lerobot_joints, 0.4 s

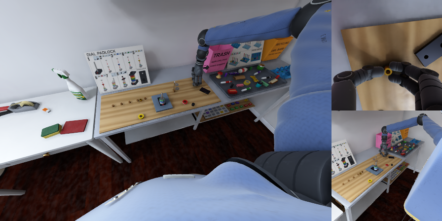R joints 107 45 -126 87 -66 13 -45, 836 -430 13, 0 1 -100, -100 8 0, 9, tips 0 -17 158, 15 15 159, -15 15 159. Torso joints 629. Base. Camera 130 -23 637, 59 -13 -79, -21 -98 0
{"j1.pos": 106.8, "j2.pos": 45.3, "j3.pos": -126.3, "j4.pos": 87.4, "j5.pos": -66.1, "j6.pos": 12.8, "j7.pos": -44.6, "grip.pos": 6, "thumb_x.pos": 0.0, "thumb_y.pos": -17.0, "thumb_z.pos": 157.6, "index_x.pos": 15.2, "index_y.pos": 14.8, "index_z.pos": 159.3, "middle_x.pos": -15.2, "middle_y.pos": 14.8, "middle_z.pos": 159.5, "t1.pos": 628.6, "forward.pos": 0.0, "left.pos": 0.0, "turn_left.pos": 0.0}

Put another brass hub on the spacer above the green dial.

{"j1.pos": 109.3, "j2.pos": 45.3, "j3.pos": -124.0, "j4.pos": 92.9, "j5.pos": -69.1, "j6.pos": 12.4, "j7.pos": -39.9, "grip.pos": 4, "thumb_x.pos": 0.0, "thumb_y.pos": -15.7, "thumb_z.pos": 157.8, "index_x.pos": 15.2, "index_y.pos": 13.7, "index_z.pos": 159.8, "middle_x.pos": -15.2, "middle_y.pos": 12.8, "middle_z.pos": 158.7, "t1.pos": 628.7, "forward.pos": 0.1, "left.pos": 0.0, "turn_left.pos": 0.0}
